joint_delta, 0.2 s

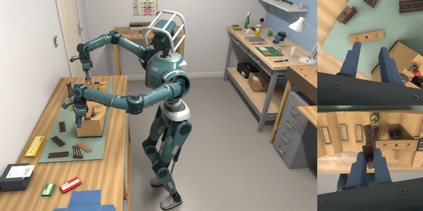R joints 121 42 -114 86 -68 90 43, 505 -248 263, 0 -1 -100, -6 -100 1, 13. L joints 92 27 -85 67 -99 87 48, 622 180 193, 22 0 -98, 14 -99 3, 30. Torso joints 454. Base. Camera 598 1407 1047, -29 -79 -54, -94 35 0

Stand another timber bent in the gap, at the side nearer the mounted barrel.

R491474477556503442661495 L464558511474510412202500 B500500500
